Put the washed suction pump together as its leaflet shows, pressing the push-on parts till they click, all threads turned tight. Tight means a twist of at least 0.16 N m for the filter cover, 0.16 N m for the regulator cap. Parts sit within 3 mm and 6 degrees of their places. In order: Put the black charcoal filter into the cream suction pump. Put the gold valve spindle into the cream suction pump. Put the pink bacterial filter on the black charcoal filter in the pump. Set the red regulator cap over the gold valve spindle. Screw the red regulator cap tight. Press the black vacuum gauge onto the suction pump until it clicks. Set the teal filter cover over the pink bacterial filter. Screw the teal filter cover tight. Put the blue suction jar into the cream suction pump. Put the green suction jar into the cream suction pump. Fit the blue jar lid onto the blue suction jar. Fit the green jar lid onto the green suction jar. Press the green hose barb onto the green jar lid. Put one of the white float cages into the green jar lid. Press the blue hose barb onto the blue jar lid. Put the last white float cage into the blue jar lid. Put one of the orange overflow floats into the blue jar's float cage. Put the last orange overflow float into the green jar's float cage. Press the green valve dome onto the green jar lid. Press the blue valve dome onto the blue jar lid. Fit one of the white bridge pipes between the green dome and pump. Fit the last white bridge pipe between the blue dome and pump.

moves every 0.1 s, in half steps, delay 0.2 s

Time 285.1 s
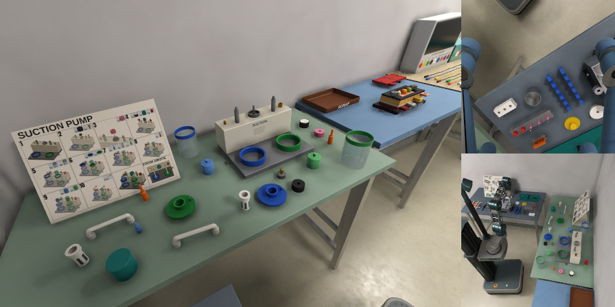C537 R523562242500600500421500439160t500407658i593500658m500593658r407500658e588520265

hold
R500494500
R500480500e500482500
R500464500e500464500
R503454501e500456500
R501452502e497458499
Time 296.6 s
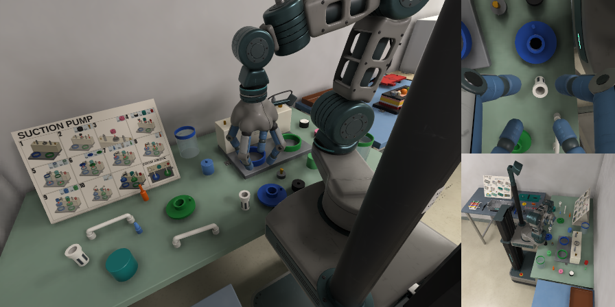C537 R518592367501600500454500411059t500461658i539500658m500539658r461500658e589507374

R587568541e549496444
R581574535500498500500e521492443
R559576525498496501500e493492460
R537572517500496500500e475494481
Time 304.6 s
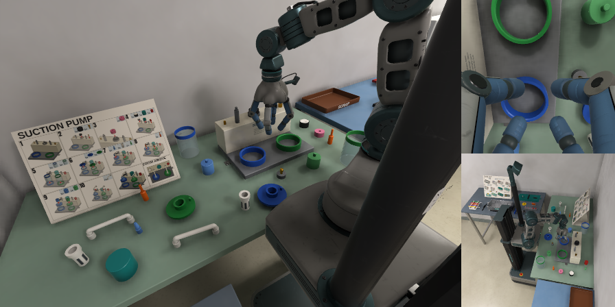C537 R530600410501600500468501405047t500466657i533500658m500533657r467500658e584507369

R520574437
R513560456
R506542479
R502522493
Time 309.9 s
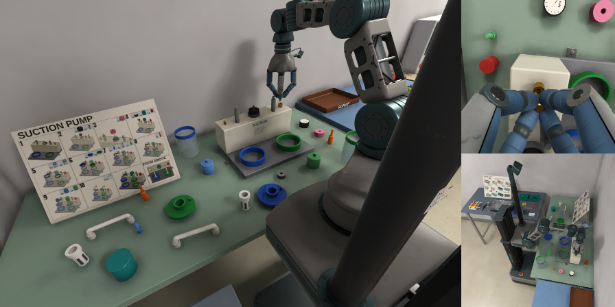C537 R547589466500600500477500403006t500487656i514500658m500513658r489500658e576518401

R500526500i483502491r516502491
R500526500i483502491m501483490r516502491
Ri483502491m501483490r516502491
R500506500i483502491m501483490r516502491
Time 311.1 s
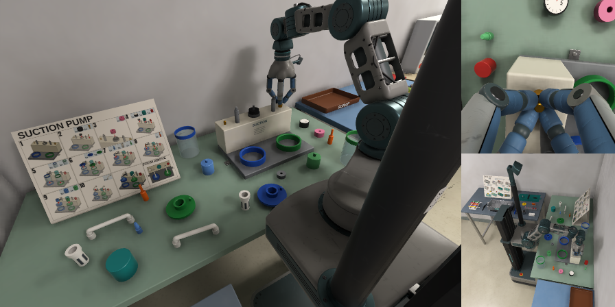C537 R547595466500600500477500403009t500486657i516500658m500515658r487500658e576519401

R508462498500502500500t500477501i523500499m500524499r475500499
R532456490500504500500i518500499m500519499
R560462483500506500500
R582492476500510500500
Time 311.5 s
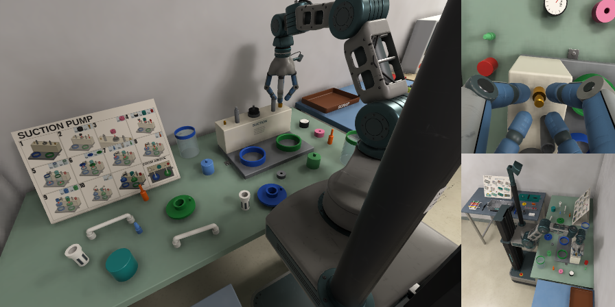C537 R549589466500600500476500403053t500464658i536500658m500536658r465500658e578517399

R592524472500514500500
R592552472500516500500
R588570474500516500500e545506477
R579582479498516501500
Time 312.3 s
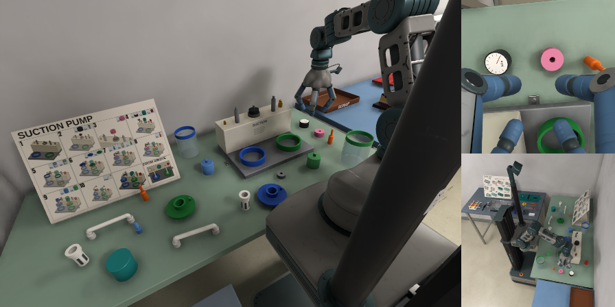C537 R583609456500600500457500409059t500461658i540500657m500540657r461500657e595517390

R517548494502504499500
R506524498
hold
R500500500
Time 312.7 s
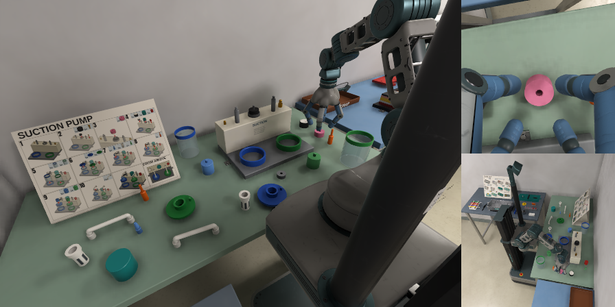C537 R589622454500600500453500412059t500461658i540500657m500540657r461500657e597519393

hold
R500502500t500506500i495500500m500496500r505500500
R500514500
R499528498t500506500i495500500m500496500r505500500
R499534498t500506500i495500500m500496500r505500500
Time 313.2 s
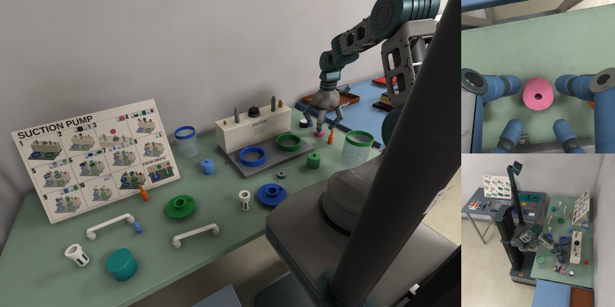C537 R589623454500600500453500412054t500464658i537500657m500538657r463500657e597520393

R499532498t500506500i495500500m500496500r505500500
R500520500t500506500i495500500m500496500r505500500
Rt500506499i495500500m500496500r505500500
Rt500506499i495500500m500496500r505500500
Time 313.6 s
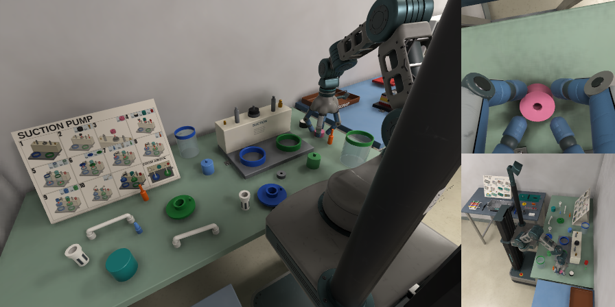C537 R589630454500600500453500412042t500472658i531500657m500533657r469500657e596522396

Rt500501500i495500500m500501500r502500500
R500496500t500503499i496500499m500496499r504500499
R498480501t500508496i489500495m500487495r513500495
R495458497t500513494i482500491m500480492r519500491
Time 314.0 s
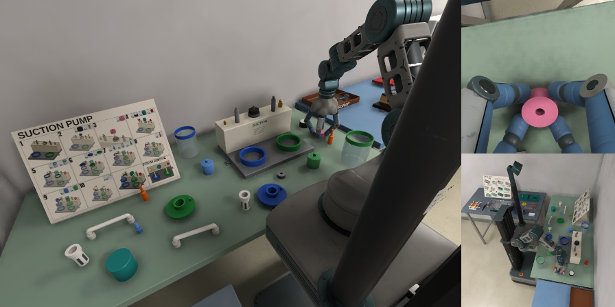C537 R589630454500600500453500412038t500475658i528500658m500532658r471500658e596522396

R477434493t500510496i486500494m500484494r515500493
R456418489t500509496m500485494e488476464
R437408487i486500494m500484494r516500493
R427404483t500511495i483500492m500482492r518500492
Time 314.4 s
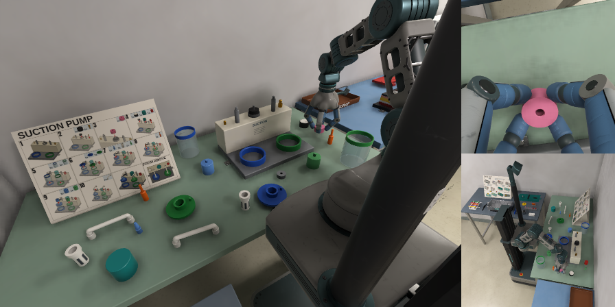C537 R586619453500600501453500412035t500476657i527500657m500530657r473500657e595517390

R419406484t500512494i481500491m500480491r520500491
R416410487t500513494m500479490r521500490
R412412488
R407416492i481500491m500479491
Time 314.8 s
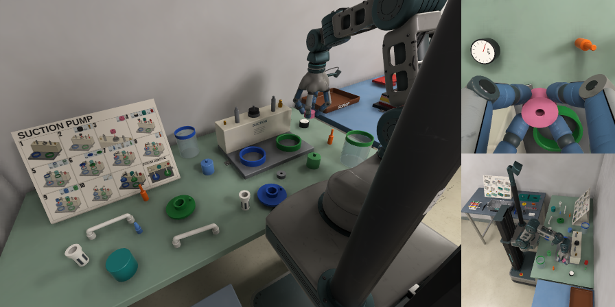C537 R570599450500600501453501412034t500477657i526500657m500530657r473500657e590512383

R403424498
R396434502
R389452506
R384474512
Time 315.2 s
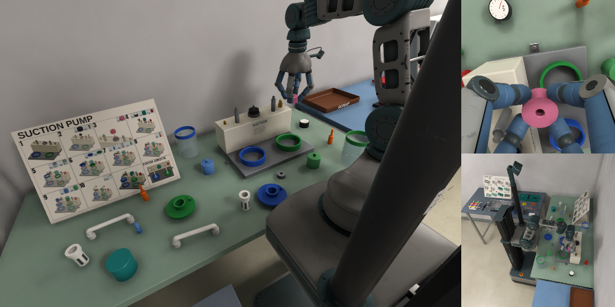C537 R550581448500600501453501412034t500477657i526500657m500530657r473500657e582510385

R385506516
R398532516e435528546
R432542511
R466540507
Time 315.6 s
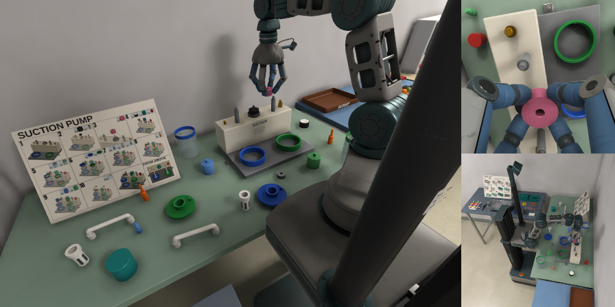C537 R525578451500600500453500412034t500477657i526500657m500530657r473500657e567514394

R488524502
hold
hold
hold
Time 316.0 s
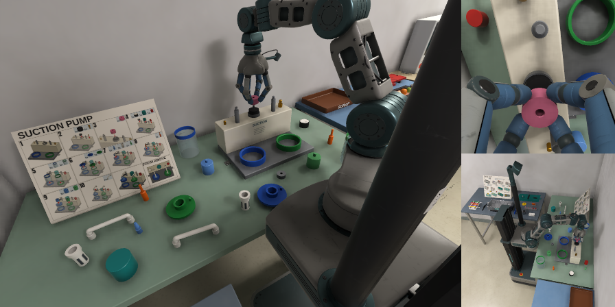C537 R518585452500600500453500412034t500477657i526500657m500530657r473500657e564516396

R501508502
R501516504
R501520504
R500524500
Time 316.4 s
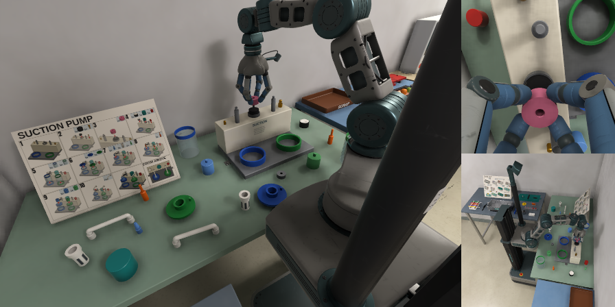C537 R518586452500600500453500412034t500477657i526500657m500530657r473500657e564516397

R500528500
R502528499
R500516500
hold
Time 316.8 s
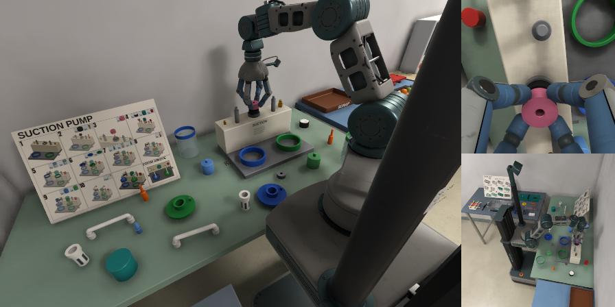C537 R518592452500600500453500412034t500477657i526500657m500530657r473500657e564517397

R500502500
hold
Rt500509496i485500493m499484493r516500493
Rt500503499i495500498m500494498r505500498
R500504500t500499500i501500500m500501500r499500500
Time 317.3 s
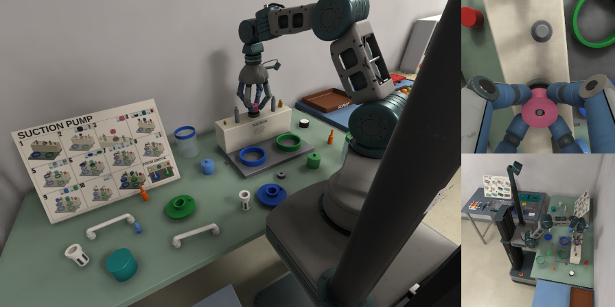C537 R518593452500600500453500412034t500476657i526500657m500530657r473500657e564517397

Rt500497500i503500500m500503500r497500500
R500498500t500495500i505500500m500505500r495500500
R500480500t500489500i508500500m500509500r492500500
R504456501t500491500m500505500r494500500
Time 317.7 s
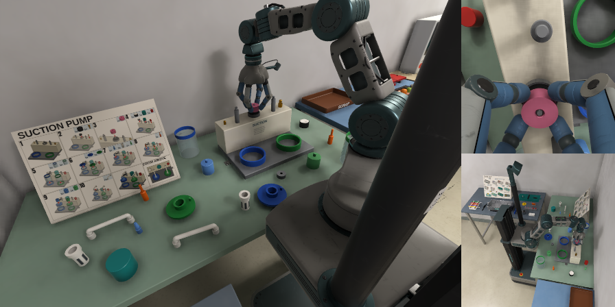C537 R518593452500600500453500412041t500473657i530500657m500533657r469500657e564517397

R522438495i504500500m500500501r497500500
R539430490500498500500m500498500
R558440490500496500500m500498500
R566456498500496500500t500500501
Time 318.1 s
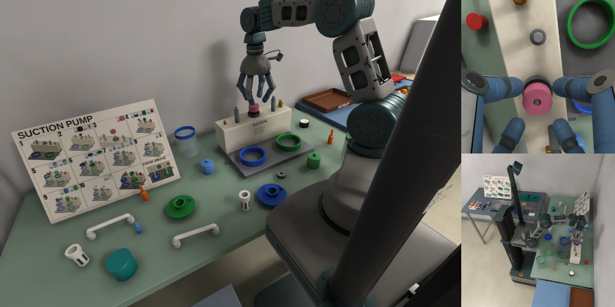C537 R522581451500600501453500412053t500464657i536500657m500537658r464500657e567514394

R561476514500496500500
R548490533500496500500
R533510563500496500500
R518526589502494499500
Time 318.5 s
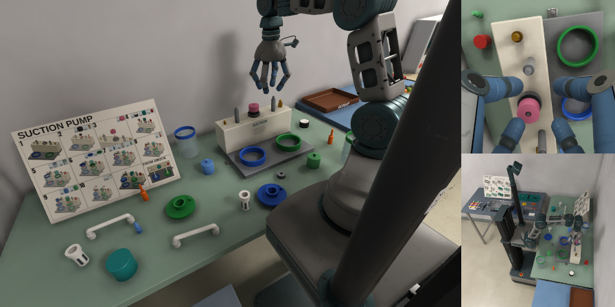C537 R536575456499600501456501410053t500464658i536500657m500536657r464500657e574512392

R503544602503492501500
R492558599504492501500
R487574590504494501500
R485588578504494501500e472560564
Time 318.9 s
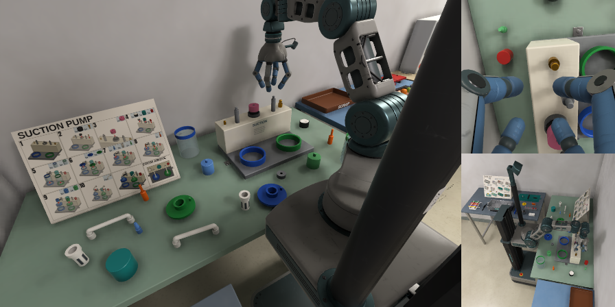C537 R537583474499600502461501408053t500464658i536500657m500536657r464500657e569521408

R487600563504494501500e479560553
R491604549504494501500
R491598532
R493586517503496501500
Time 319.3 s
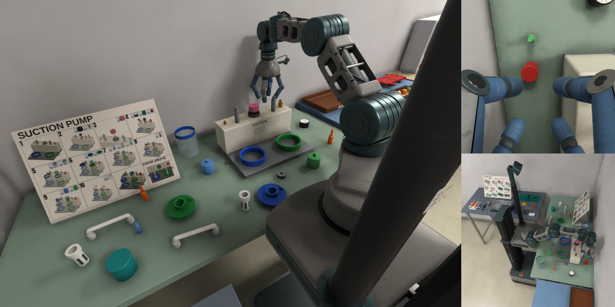C537 R535606489498600503465502406053t500464658i536500657m500536657r464500657e564533420

R496564506
R499542503
R498520501501500502500
R500506500501500502500
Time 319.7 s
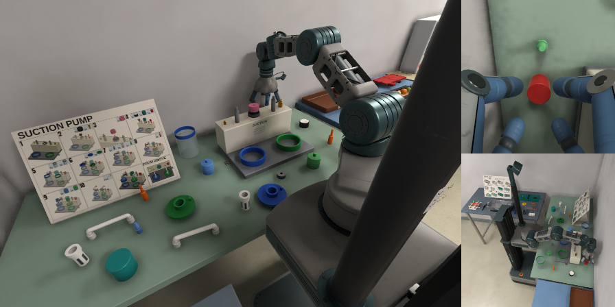C537 R534618491498600504467503406053t500464658i536500657m500536657r464500657e563539423

hold
R499500498
R497502499t500506500i496500500m500495500r505500500
R499516498
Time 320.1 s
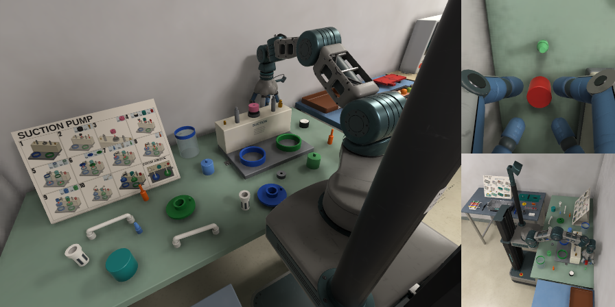C537 R534619491497600504467503406053t500464658i536500657m500536657r464500657e563539423

R499530498t500506499i496500500m500495500
R500536500t500506499i496500500m500495500r505500500
R498532501t500505500i496500500m500495500
R499520498t500504500i496500500m500495500r505500500
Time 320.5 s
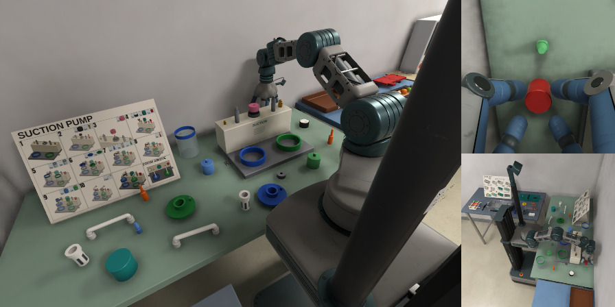C537 R534624491497600504467503406040t500471657i531500657m500530657r469500657e563540424

Rt500504500i496500500m500495500r505500500
R500500500t500505500i496500500m500495500r505500500
Rt500502500i496500500m500498500r505500500
Rt500499500i496500500m500500499r499500500
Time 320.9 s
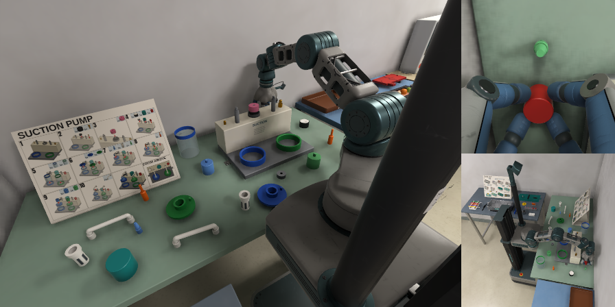C537 R534627491497600504467503406030t500477658i526500657m500526658r475500658e563541424

Ri496500500m500500499
R500490500t500505498i496500498m500493497r507500497
R500474500t500511496i488500494m500484494r516500494
R511456501500504500500t500512495i485500492m500482492r518500492
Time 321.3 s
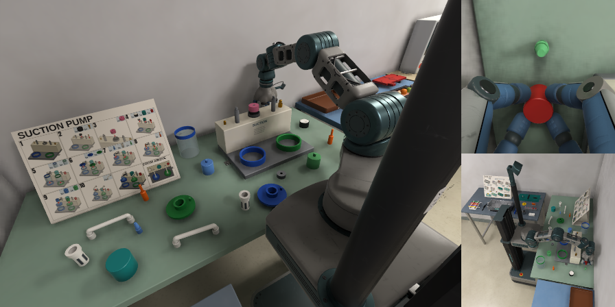C537 R534626491497600504467503406030t500476658i524500657m500526657r475500657e563541424

R527442504500512500500m500483493
R541430510500518500500e525482492
R550420511500524500500i486500494
R551420509500520500500t500511495i485500493m500482492r517500492
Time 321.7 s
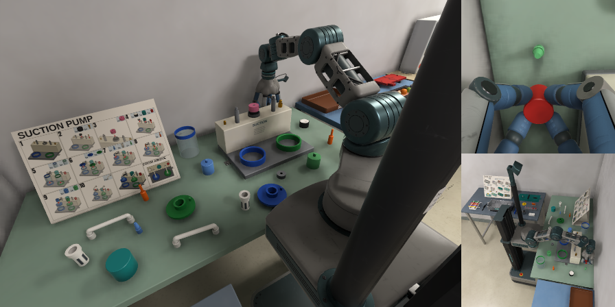C537 R539614492497600505459503409027t500478657i523500656m500524657r476500657e566537422

R546428506499512498500t500513494i483500491m500480490r520500490
R545430504499512498500t500514493i481500490m500478489r522500489
R550422505499520498500t500515493i480500490m500476488r523500489
R555412501498532501500t500510496i487500494m501483492r516500493
